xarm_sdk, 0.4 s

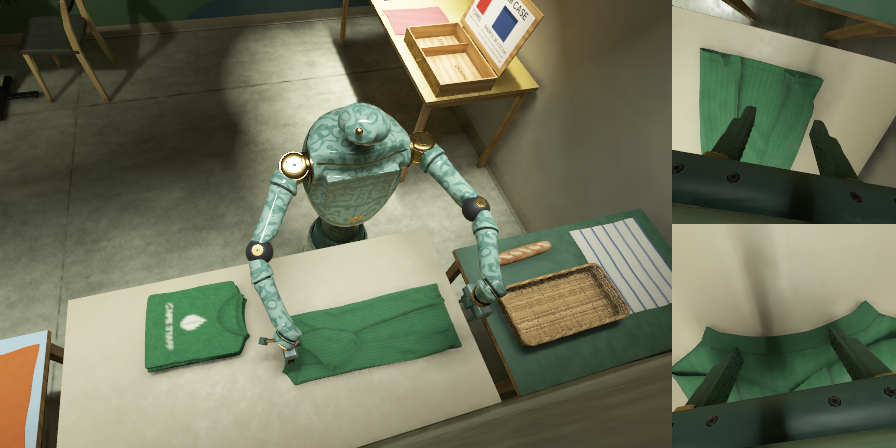R 575 -376 815, 0 -2 -100, -100 -1 0, 95. L 640 254 1012, 0 0 -100, 100 -1 0, 60. Base. Camera 911 -401 2293, -48 20 -86, 26 96 8
right.set_servo_cartesian([575.3, -376.3, 815.0, 179.8, -0.9, -89.6])
right.set_gripper_position(731)
left.set_servo_cartesian([639.9, 254.5, 1011.5, 179.7, 0.0, 89.7])
left.set_gripper_position(460)
base.move(0.0, 0.0, 0.0)

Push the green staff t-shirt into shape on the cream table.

right.set_servo_cartesian([570.0, -403.7, 813.7, 179.1, -1.1, -90.3])
left.set_servo_cartesian([640.1, 254.2, 1011.5, 179.7, 0.0, 89.7])
base.move(-0.1, 0.0, 0.0)
